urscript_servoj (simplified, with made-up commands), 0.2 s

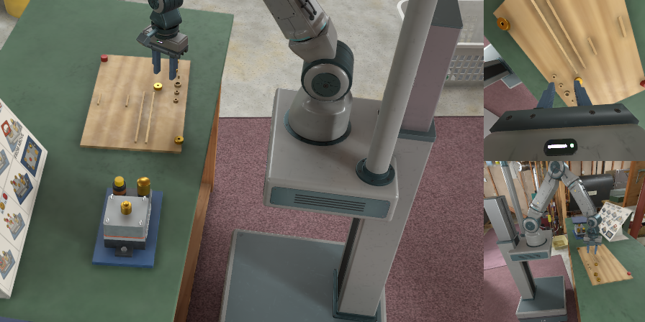R joints 3 31 -23 118 21 35 -109, 464 -163 101, 0 1 -100, 92 -39 -1, 37. Torso joints 512. Base. Camera 194 1416 1286, 2 -73 -68, -99 -10 8
servoj([0.0535, 0.5429, -0.4054, 2.0668, 0.3752, 0.6102, -1.8944])
rq_move(168)
set_torso([0.512])
set_base([0.000, 0.000, 0.0000])

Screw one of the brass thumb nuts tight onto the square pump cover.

servoj([0.2140, 0.5965, -0.3629, 1.9853, 0.3622, 0.6232, -2.1140])
set_base([0.000, 0.000, 0.0003])
